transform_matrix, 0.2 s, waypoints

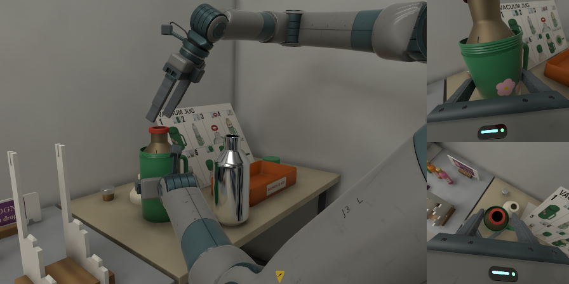R 687 -243 284, 52 0 -85, -1 -100 0, 79. L 705 -258 91, 59 -77 -24, -80 -61 0, 109. Camera 295 502 387, 31 -93 -21, -95 -31 0
right matrix: 0.851 -0.007 0.525 0.687 -0.007 -1.000 -0.003 -0.243 0.525 -0.001 -0.851 0.284; gripper: 0.079
left matrix: 0.144 -0.796 0.588 0.705 -0.192 -0.605 -0.773 -0.258 0.971 -0.001 -0.240 0.091; gripper: 0.109

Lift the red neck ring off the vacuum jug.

right matrix: 0.851 -0.007 0.526 0.691 -0.006 -1.000 -0.003 -0.243 0.526 -0.001 -0.851 0.263; gripper: 0.071
left matrix: 0.146 -0.796 0.588 0.704 -0.192 -0.606 -0.772 -0.258 0.971 0.000 -0.241 0.091; gripper: 0.099
